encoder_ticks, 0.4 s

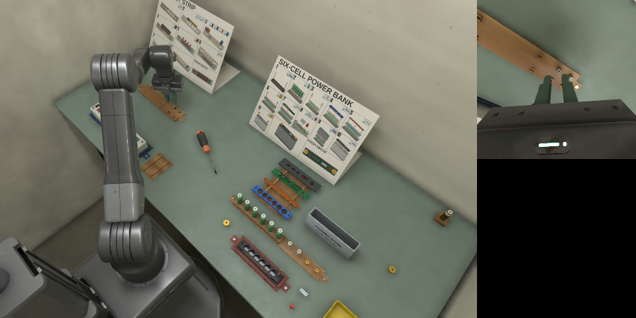R joints -48 60 57 1 63 9, 546 437 883, 0 1 -100, 62 -79 -1, 18. Torso joints 471. Base. Camera 31 -435 1944, 39 38 -84, 70 -72 1
1507,2726,2693,2054,2767,2151,18,471,0,0,2048

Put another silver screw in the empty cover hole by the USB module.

1515,2743,2688,2053,2758,2093,18,471,0,0,2048
